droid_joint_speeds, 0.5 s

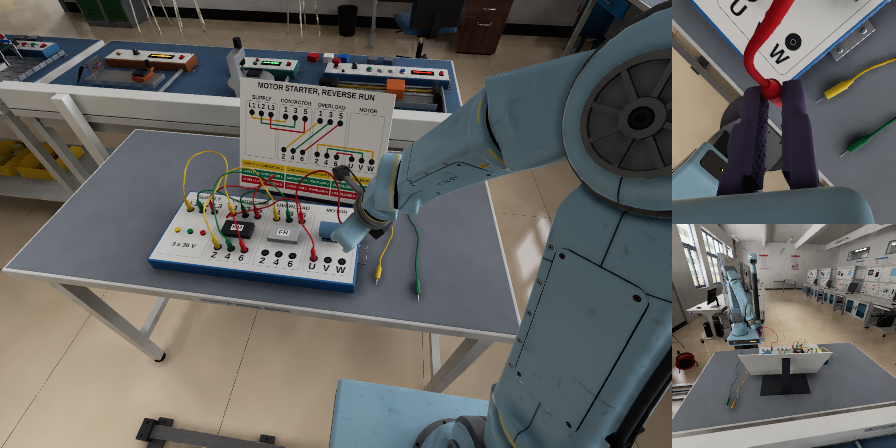R joints -6 14 21 131 25 19 114, 420 220 981, 22 37 -90, 86 -50 0, 10. Torso joints 496. Base. Head 8 50. Camera 16 196 1479, 64 9 -76, 14 -99 0

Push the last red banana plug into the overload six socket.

[0.13, 0.26, 0.77, 0.16, 0.84, -1.54, 0.86, 1.00, 0.000, 0.000, 0.000, 0.000, 0.00, 0.00]
